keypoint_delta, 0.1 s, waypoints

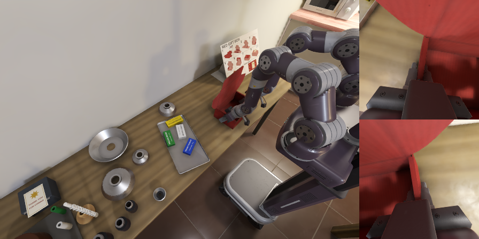R 424 820 790, -34 87 34, 71 0 71, 14. L 263 818 631, -38 87 31, 71 6 70, 15. Base. Camera 844, -1 79 61, 100 1 0

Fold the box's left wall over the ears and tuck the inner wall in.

R500507499502498507495497500 L505515505486500487493497494 B500500500
